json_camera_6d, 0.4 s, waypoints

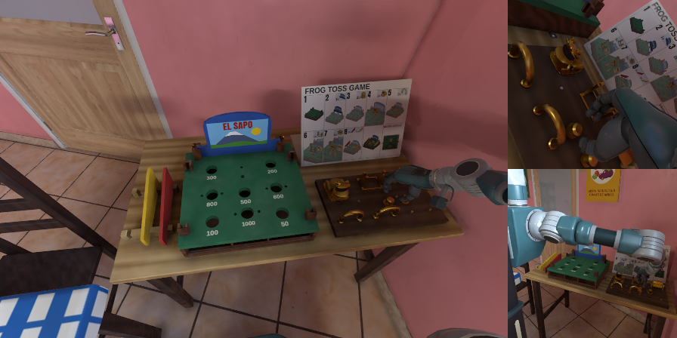R 462 79 733, 9 59 81, -61 -61 51, 35, tips 15 22 124, 24 72 125, 6 72 125, -10 41 66, -22 39 59. Base. Head -8 50. Camera 672, 0 -64 -77
{"arm": {"position": [0.462, 0.079, 0.733], "rotation": [-0.785, 0.539, -0.305, -0.613, -0.606, 0.507], "gripper": 0.035, "thumb": [0.015, 0.022, 0.124], "index": [0.024, 0.072, 0.125], "middle": [0.006, 0.072, 0.125], "ring": [-0.010, 0.041, 0.066], "little": [-0.022, 0.039, 0.059]}, "base": [0.000, 0.000, 0.000], "head": [-0.139, 0.872]}

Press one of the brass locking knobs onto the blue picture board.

{"arm": {"position": [0.459, 0.108, 0.758], "rotation": [-0.783, 0.542, -0.304, -0.616, -0.609, 0.500], "gripper": 0.035, "thumb": [0.015, 0.022, 0.124], "index": [0.024, 0.072, 0.125], "middle": [0.006, 0.072, 0.125], "ring": [-0.010, 0.041, 0.066], "little": [-0.021, 0.039, 0.059]}, "base": [0.000, 0.000, 0.000], "head": [-0.140, 0.872]}
